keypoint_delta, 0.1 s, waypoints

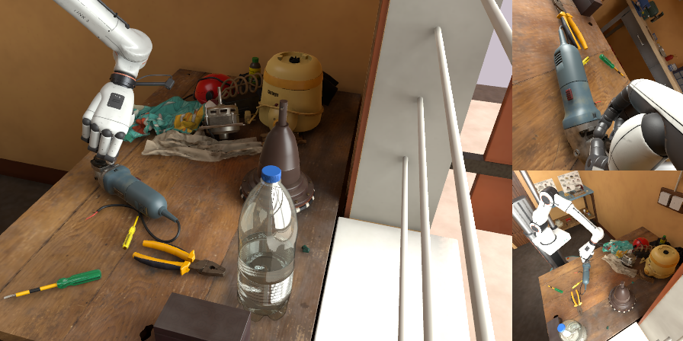R -356 684 1033, -29 96 -1, -1 -1 -100, 0, tips 25 56 155, 27 77 157, 9 61 102, -14 57 91, -30 56 82. Base. Camera 1511, 2 56 83, 100 -3 0

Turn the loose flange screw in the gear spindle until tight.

R498501488510500524497500526t501505497i501496497m500500495r500500496l501501496 B500500500
